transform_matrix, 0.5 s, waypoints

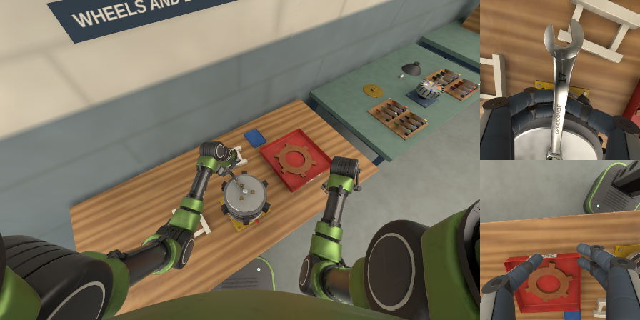R 441 -420 1024, 0 0 -100, -51 86 0, 52, tips 0 -35 145, 12 34 146, -12 34 147. L 553 41 978, -2 5 -100, 56 -83 -5, 12, tips 0 14 129, 12 -15 129, -12 -14 130. Base. Camera 102 -3 1817, 52 -2 -85, -3 -100 0
right matrix: -0.858 -0.514 -0.003 0.441 -0.514 0.857 0.003 -0.420 0.001 0.004 -1.000 1.024; gripper: 0.052; thumb: 0.000 -0.035 0.145; index: 0.012 0.034 0.146; middle: -0.012 0.034 0.147
left matrix: 0.828 0.561 -0.015 0.553 0.561 -0.826 0.048 0.041 0.014 -0.048 -0.999 0.978; gripper: 0.012; thumb: 0.000 0.014 0.129; index: 0.012 -0.015 0.129; middle: -0.012 -0.014 0.130
base: 0.000 0.000 0.000

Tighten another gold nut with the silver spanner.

right matrix: -0.857 -0.514 -0.004 0.441 -0.515 0.857 0.002 -0.420 0.002 0.004 -1.000 1.024; gripper: 0.053; thumb: 0.000 -0.036 0.146; index: 0.012 0.034 0.147
left matrix: 1.000 -0.010 0.010 0.571 -0.011 -0.999 0.042 -0.020 0.010 -0.042 -0.999 0.979; gripper: 0.000; thumb: 0.000 0.000 0.119; index: 0.012 -0.003 0.123; middle: -0.012 -0.001 0.123
